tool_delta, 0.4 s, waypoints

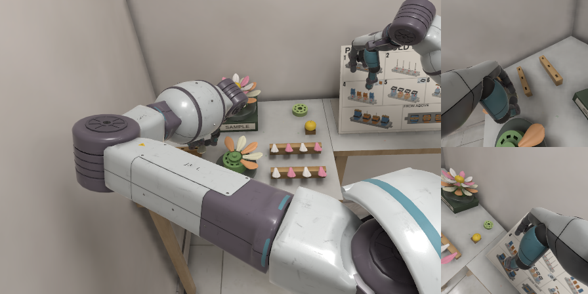R 357 678 901, 0 100 0, -25 0 97, 46, tips 22 12 153, 22 103 155, 8 54 93. L -152 848 814, 4 100 8, 100 -4 4, 0, tips 24 -43 133, 27 -72 135, 9 -54 81. Base. Camera 928, -8 72 69, 99 11 0

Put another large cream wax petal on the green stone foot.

R500500500500500500499t500500500i500500500m500500500 L438582481491508473500t501494497i501505498m500499498 B500500500
